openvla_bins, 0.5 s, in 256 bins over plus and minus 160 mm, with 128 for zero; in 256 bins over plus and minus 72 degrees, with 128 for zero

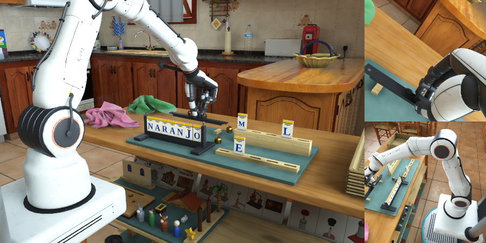R 62 -39 1306, 1 96 30, 56 -25 79, 7, tips 21 52 176, 33 80 178, 9 80 178, -14 57 86, -30 57 78. Camera 425, -1 -96 -29

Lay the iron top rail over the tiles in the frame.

100 89 68 128 128 128 0 128 128 128 128 128 128 128 128 128 128 129 124 127 129 124
